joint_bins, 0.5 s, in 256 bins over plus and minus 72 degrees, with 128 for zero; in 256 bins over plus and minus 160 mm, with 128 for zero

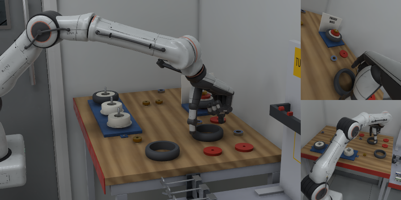R joints 25 39 65 17 66 -84, 771 -202 46, 0 0 -100, 90 44 0, 78, tips 21 -1 177, 21 134 178, 9 61 105, -14 57 94, -30 56 84. Torso joints 383. Base. Camera 220 -1579 590, 24 92 -30, 97 -26 -2

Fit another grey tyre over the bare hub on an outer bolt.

128 129 131 131 124 126 145 128 128 128 128 128 128 128 128 128 128 128 128 128 128 128 128 128 128 128
